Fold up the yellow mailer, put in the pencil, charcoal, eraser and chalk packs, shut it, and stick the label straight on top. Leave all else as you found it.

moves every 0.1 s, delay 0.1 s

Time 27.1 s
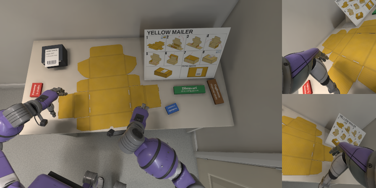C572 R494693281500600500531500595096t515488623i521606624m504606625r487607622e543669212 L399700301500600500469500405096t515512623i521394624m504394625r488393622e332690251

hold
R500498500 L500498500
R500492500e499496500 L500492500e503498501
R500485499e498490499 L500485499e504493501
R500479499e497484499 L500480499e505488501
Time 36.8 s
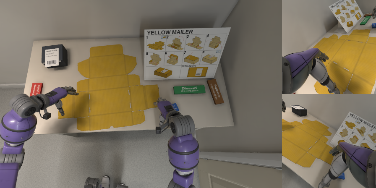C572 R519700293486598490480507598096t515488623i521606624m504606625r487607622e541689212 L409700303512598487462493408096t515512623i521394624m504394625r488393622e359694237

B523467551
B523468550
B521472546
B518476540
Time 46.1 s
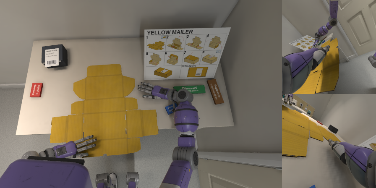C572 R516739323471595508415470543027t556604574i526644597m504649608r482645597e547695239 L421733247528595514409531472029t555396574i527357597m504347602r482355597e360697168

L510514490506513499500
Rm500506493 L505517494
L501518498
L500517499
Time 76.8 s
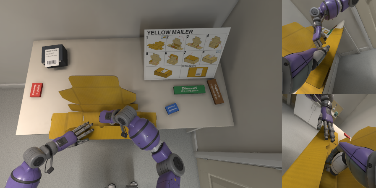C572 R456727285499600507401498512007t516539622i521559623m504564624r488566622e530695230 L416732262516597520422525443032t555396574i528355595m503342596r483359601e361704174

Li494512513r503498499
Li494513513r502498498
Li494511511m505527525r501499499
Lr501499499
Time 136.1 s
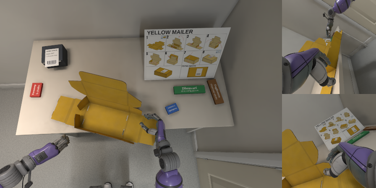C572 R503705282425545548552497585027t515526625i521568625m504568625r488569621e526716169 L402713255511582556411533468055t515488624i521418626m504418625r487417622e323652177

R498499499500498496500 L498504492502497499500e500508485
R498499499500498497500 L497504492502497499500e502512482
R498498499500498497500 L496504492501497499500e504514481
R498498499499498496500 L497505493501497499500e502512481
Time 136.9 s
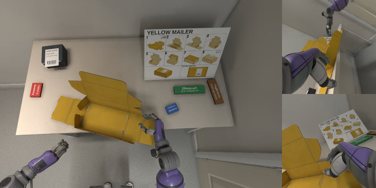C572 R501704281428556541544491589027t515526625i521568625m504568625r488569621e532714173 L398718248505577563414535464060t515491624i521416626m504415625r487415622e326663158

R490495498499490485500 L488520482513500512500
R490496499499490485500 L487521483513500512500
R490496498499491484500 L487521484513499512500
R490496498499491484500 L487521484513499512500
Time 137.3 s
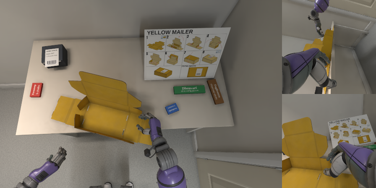C572 R497703279438572531528484595027t515526625i521568625m504568625r488569621e539710179 L392726241493563577408526470060t515491624i521416626m504415625r487415622e337673138

R489496498499491484500 L488520484513500511500
R489496498499490484500 L491515488509500508500
R489496498499490485500
R489496498499491485500 L499502500500500501500
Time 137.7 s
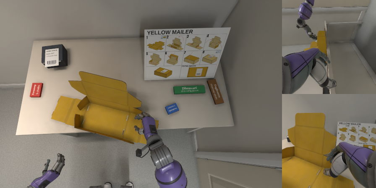C572 R493702278453586522510481598027t515526625i521568625m504568625r488569621e544705188 L388733235485549586405518473060t515491624i521416626m504415625r487415622e349679126

R489497498499491484500
R489497498499491484500 L500500500
R489497497499490484500
R488497497499490485500
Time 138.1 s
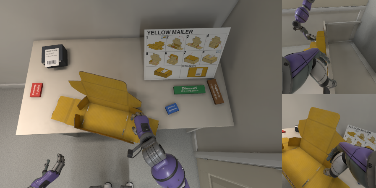C572 R489701277472595516493482598027t515526625i521568625m504568625r488569621e545700199 L388733235485549586405517473060t515491624i521416626m504415625r487415622e349679127

R488497498499491485500
R488497497499491485500
R487498497500491484500
R486499497500491484500
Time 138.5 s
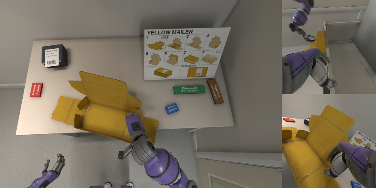C572 R484700275493599512475487596027t515526625i521568625m504568625r488569621e543696209 L388733235485549586405517473060t515491624i521416626m504415625r487415622e348679127

R485499496499490484500
R484499496499490485500
R483500496499491485500
R481501495499497491500
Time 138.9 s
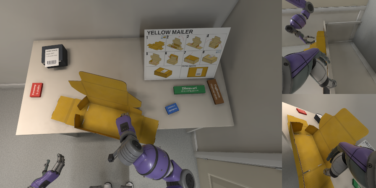C572 R479699274515598512460495592027t515526625i521568625m504568625r488569621e537693219 L388733235485549586405517473060t515491624i521416626m504415625r487415622e348679127

R479502494500505499500
R474504493501511506500
R469506492502514509500
R464508490502515510500
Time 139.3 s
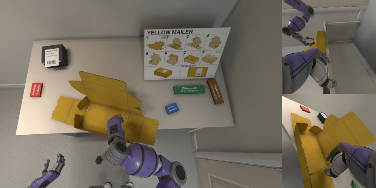C572 R469701271516598511468495595027t515526625i521568625m504568625r488569621e526697222 L388733235485549586405517473060t515491624i521416626m504415625r487415622e348679127

R462509490502515510500
R462510490502515510500
R463509490502515510500
R474506493501511507500
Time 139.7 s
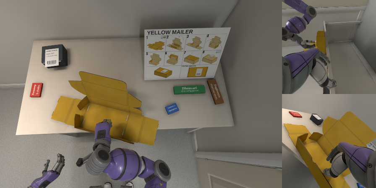C572 R452705267503599511492489599027t515526625i521568625m504568625r488569621e510704221 L388733235485549586405517473060t515491624i521416626m504415625r487415622e348679127

R489503496
R498501499
hold
Rt500502500i500499500m500499500r500499500
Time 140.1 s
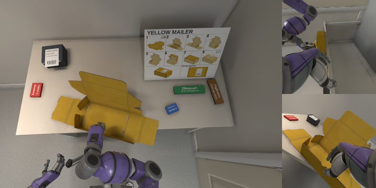C572 R447706266500599512499488599027t515526625i521568625m504568625r488569621e507705221 L388733235485549586405518473060t515491624i521416626m504415625r487415622e348679127

R499507501i500498500r500498500e505500499
R498517501501501500500
R498524500501502500500m500499500
R497525499500502501500
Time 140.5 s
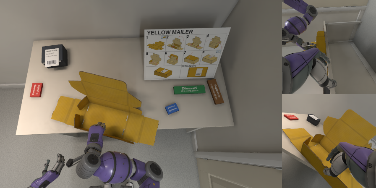C572 R447710266500599513500487599024t515527625i521566625m504567625r488567621e509707218 L388733235485549586405518473060t515491624i521416626m504415625r487415622e348679127

R498517500
R499508500500501500500
hold
Rt500502500i500499500m500499500
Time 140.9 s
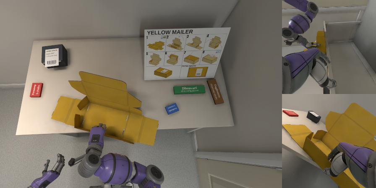C572 R446716266500599512502488599024t515527625i521566625m504566625r488567621e509708216 L388733235485549586405518473060t515491624i521416626m504415625r487415622e348679127

Rt500506500i500495500m500495500r500496500
Rm500495500
Rt500506500i500495500m500495500r500496500
Rt500505500i500495500m500495500r500496500
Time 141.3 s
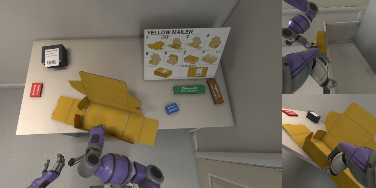C572 R446716266500599513502487599014t515533625i521562625m504562625r488563621e509708216 L388733235485549586405518473060t515491624i521416626m504415625r487415622e348679127

Rt500505500i500495500m500495500r500496500
Rt500505500i500495500m500495500r500496500
Rt500505500i500495500m500494500r500495500
Rt499505500i500494500m500494500r500495500
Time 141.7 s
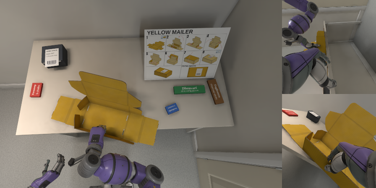C572 R446716266500599513502487599003t516538625i521557626m504556626r488559621e509708216 L388733235485549586405518473060t515491624i521416626m504415625r487415622e348679127

R501500502497500500500t500504498i500498499m500499499r500494500
R501500505492500500500t501517493i499491496m500498498r500494500
R501500508489500500500t503529486i498485493m500495496e496492513
R501500508488499500500t504533483i498481491m501492496e500487518
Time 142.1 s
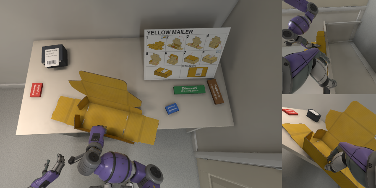C572 R446716267500600505502495600000t516541624i521556626m504553625r488551622e508706219 L388733235485549586405518473060t515491624i521416626m504415625r487415622e348679127

R503500504491497500500m501492496e505489513
R503500498496494500500i498480490r500499500
R503500494499491500500
R503500493500490500500i495481491r501495498
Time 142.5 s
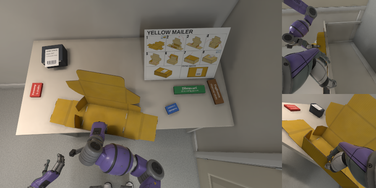C572 R447716268500600495496505600000t517541624i525554625m505553624r487551622e511704222 L388733235485549586405518473060t515491624i521416626m504415625r487415622e348679127

R503500494500490500500
R503500494500490500500
R504500491500488500500
R506500488500485501500
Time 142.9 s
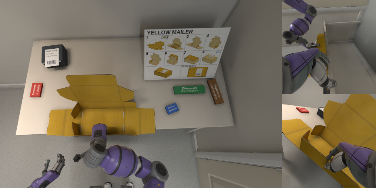C572 R449716265501600495481505598000t518541624i526554625m505552624r488550622e516704220 L388733235485549586405518473060t515491624i521416626m504415625r487415622e348679127

R507500489499486501500
R506500490499489500500
R504500492500492500500
R502500495500495500500t501532483i494481490r501495498
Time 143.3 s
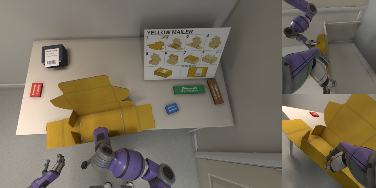C572 R451716260502600495463505593000t518541624i526554625m505552624r488549622e522703217 L388733235485549586405518473060t515491624i521416626m504415625r487415622e348679127

R501500498500497500500
hold
hold
L497506499506498505500
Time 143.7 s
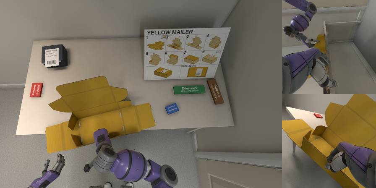C572 R452716259502600496459505591000t516542624i521554625m505552624r488549622e523703217 L388733235485549586405518473060t515491624i521416626m504415625r487415622e348679127

L495513497511497509500
R501500500 L494516496513496511500
L494516497514496511500
L494517497514496511500
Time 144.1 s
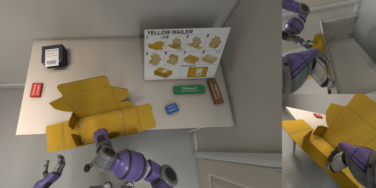C572 R452716259502600496460505591000t516542624i521555625m505552624r488549622e523703217 L385737234475533591405510471060t515491624i521416626m504415625r487415622e368690119

L494517499513496511500
L493514506510497510500
L491510517508498507500
L488506532505498504500
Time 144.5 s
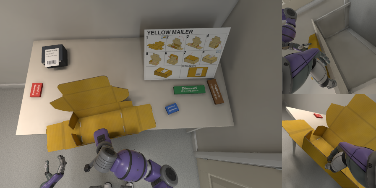C572 R452716259502600496460505591000t516542624i521555625m505552624r488549622e523703217 L382743236468512594405501467060t515491624i521416626m504415625r487415622e384700121

L486502542501499501500
L485493537500502498500
L485482525501504495500
Rt501531484i498481491 L489470511502503490500
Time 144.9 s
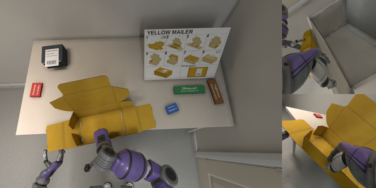C572 R452716259502600496460505591000t517542624i521555625m505552624r488549622e523703217 L376742251469508595405503468060t515491624i521416626m504415625r487415622e374705132

L496463503503501486500
L505461501501501483500
L511463502500501482500
L515468503498502483500
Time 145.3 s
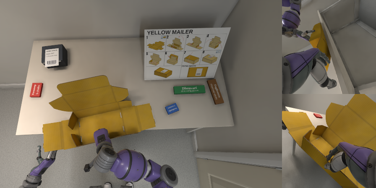C572 R452716259501600496460504592000t518541624i526554625m505551624r488548621e523703217 L376726253473513595407523471060t515491624i521416626m504415625r488415622e368701130

L516473504496503484500
Ri493481490m500495497r500497498 L518477505494505484500
L519480505493506485500
L521481505492507485500
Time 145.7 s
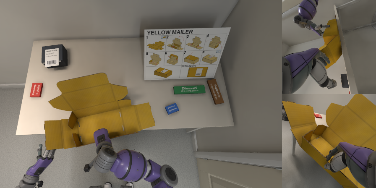C572 R452716259501600496460504592000t517541624i524554625m505552624r488548621e523703217 L383716255483525595414543473060t515491624i521416626m504416625r488415622e359696132

Ri497481491r501495497 L519484505492506487500
L512490503495504492500
L505496501
hold
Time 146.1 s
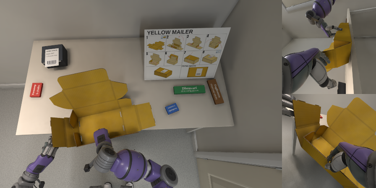C572 R452716259501600496460505591000t516541624i523554625m505552624r488548621e523703217 L390711256494536593419553474060t515491624i521416626m504416625r488415622e352693136

L500500500500500500500
L500499501499500499500
L505498503497504495500
L512496506494508491500
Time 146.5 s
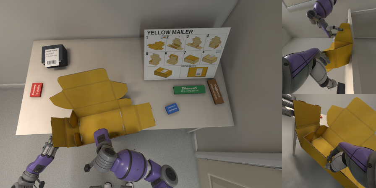C572 R452716259501600496460504591000t516541624i523554625m505552624r488548621e523703217 L391711257497538593420555475060t515491624i521416626m504416625r488415622e350692138

L514495507492509488500
L515495508492509488500
L517496509492510489500
L519497509491511490500
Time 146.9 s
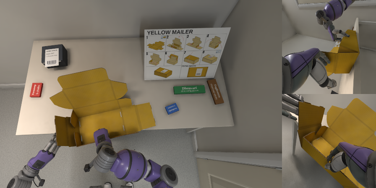C572 R452716259501600496460504591000t516541624i523555625m505552624r488548621e523703217 L399709260517547587427565479060t515491624i521416626m504415625r488415622e341688149

L521499510491513492500
L522501511491513494500
L522501511490513495500
L520499510489513495500
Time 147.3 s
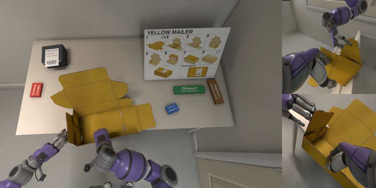C572 R452716259502600496460505592000t516541624i523555625m505552624r488548621e523703217 L409709264537556574431570482060t515491624i520417625m504415625r488415622e333682166

L515496509489513496500
L511493508488513497500i501496500
L509492508488513498500i502493500
L509493508488512499500i502492500
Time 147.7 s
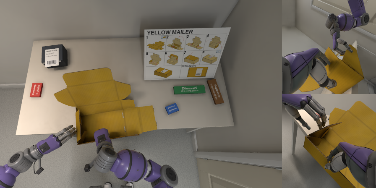C572 R452716259502600496460505592000t517541624i523555625m505551624r488546620e524703217 L414707267553564555431571483058t515491624i520420625m504415625r488415622e328672183

Ri497479490r500498499 L511494508487512501500i502491500
L513496508486511502500i502492500
L512497507488510505500
L510497505490508508500i501496500
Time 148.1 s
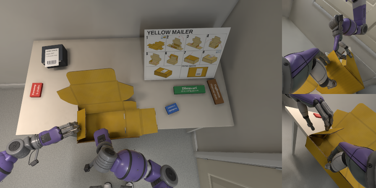C572 R452716259502600496460505592000t516541624i520555625m505551624r488546620e524703217 L419705270558574534426565482062t515491624i522413625m504415625r488415622e329666196

L508497503492504512500
L508498502494501516500i500498500
L507497502495500517500i500499500
L506497502495500517500i500501500
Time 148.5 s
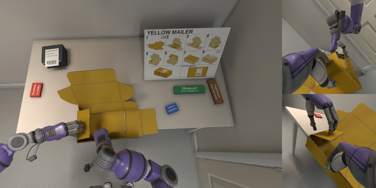C572 R452716259502600496460504592000t516541624i520555625m505551624r488546620e524703217 L422705270542588524414547479062t515491624i522412625m504415625r488415622e330656205

L505498502496500517500
L505499502496500517500i500501500
Rt501532483r501500500 L503500501497499511500i500501500
L501501501
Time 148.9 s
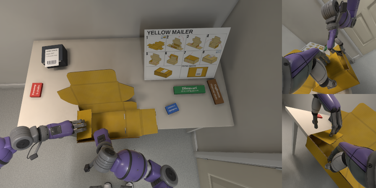C572 R452716259501600496460504592000t516541624i520555625m505551624r488546620e523703217 L423704271523595520406527477061t515491624i522414625m504415625r488415622e333648212

Li499501501
Li499502501
hold
Li499502500
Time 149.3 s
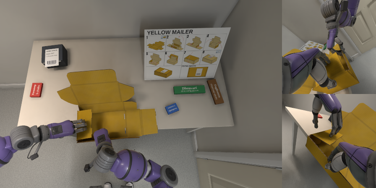C572 R452716259501600496460504592000t516541624i520556625m505551624r489546620e523703217 L423704271522596519406526477061t515491624i521415626m504415625r488415622e333648212

Rm500495498r499501500 Li499502500
Le500512498
Li499502500e500520496
Le500522495
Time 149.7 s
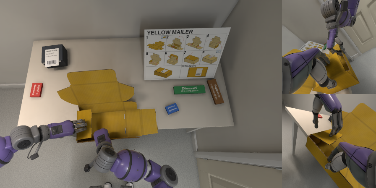C572 R452716259501600496460504592000t516542624i520556625m504551624r488547620e523703217 L423704271522596519406526477061t515491624i521416626m504415625r488415622e333652212

Rt500531484r500499500 Le501519496
Li500501500e501518496
Le502520496
Le503522496
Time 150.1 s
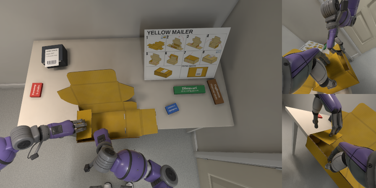C572 R452716259501600496460504592000t516542624i520556625m504551624r488547620e523703217 L423704271522596519406526477060t515491624i520416625m504415625r488415622e333660210

Le504522496
Le505523495
Le507524496
Li501500500e507524495
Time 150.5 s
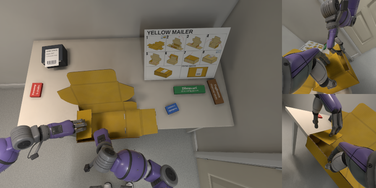C572 R452716259501600496460504592000t516542624i520556625m504551624r488547620e523703217 L423704271522596519406526477060t515491624i521416625m504415625r488415622e335669208

hold
hold
hold
L500502500
L500504500500500501500
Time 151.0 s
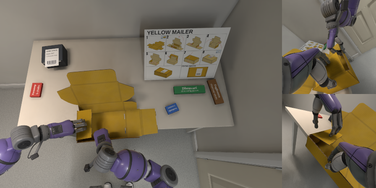C572 R452716259501600496460504592000t516542624i520556625m504551624r488547620e523703217 L423704271522596519406526477060t515491624i521416625m504415625r488415622e336673207

L500507500
L500508500
L499509500500500501500
R500500500500500500500 L500500500500500500500
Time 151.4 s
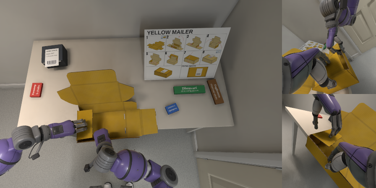C572 R452716259501600496460504592000t516542624i520556625m504551624r488547620e523703217 L423705271522596520406526477061t515491624i522415625m504415625r488415622e337673207

hold
Rt500531484m500496498r501498499
hold
L499501500i499500500
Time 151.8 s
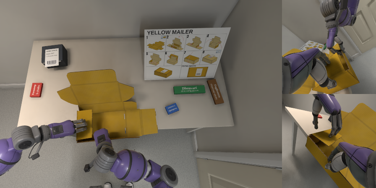C572 R452716259501600496460504592000t516542624i520556625m504551624r488546620e524703217 L423705271522595520406526477060t515491624i521417625m504415625r488415622e337673207

hold
hold
hold
Li500499500
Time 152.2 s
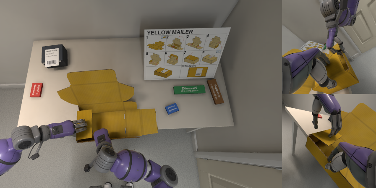C572 R452716259501600496460504592000t516542624i520556625m504551624r489546620e524703217 L423705271522596520406526477060t515491624i521416625m504415625r488415622e337673207

R500500501
R501500502 L500501500500500501500
R501500503501500500500
R502500504502500500500 L500501500
R502500503t499522490i500485494m501497499r500499500
